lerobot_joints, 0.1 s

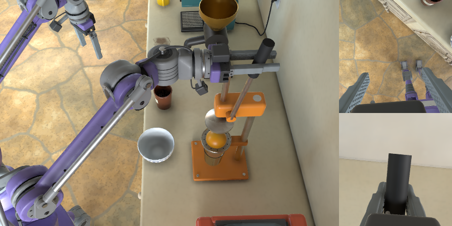R joints 7 13 55 -96 38 99, 620 -399 623, 71 -70 0, -70 -71 0, 26. L joints 0 18 57 0 84 0, 483 177 370, 0 0 -100, 0 -100 0, 80. Torso joints 318. Camera 143 -579 1148, 36 40 -84, 70 -72 -4
{"right_j1.pos": 7.2, "right_j2.pos": 13.2, "right_j3.pos": 55.3, "right_j4.pos": -96.1, "right_j5.pos": 37.7, "right_j6.pos": 98.6, "right_grip.pos": 32, "left_j1.pos": 0.0, "left_j2.pos": 17.7, "left_j3.pos": 56.5, "left_j4.pos": 0.0, "left_j5.pos": 84.4, "left_j6.pos": 0.0, "left_grip.pos": 100, "t1.pos": 317.5}

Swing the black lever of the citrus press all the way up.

{"right_j1.pos": 7.2, "right_j2.pos": 13.1, "right_j3.pos": 55.4, "right_j4.pos": -96.1, "right_j5.pos": 37.7, "right_j6.pos": 98.6, "right_grip.pos": 49, "left_j1.pos": 0.0, "left_j2.pos": 17.7, "left_j3.pos": 56.6, "left_j4.pos": 0.0, "left_j5.pos": 84.4, "left_j6.pos": 0.0, "left_grip.pos": 100, "t1.pos": 317.6}
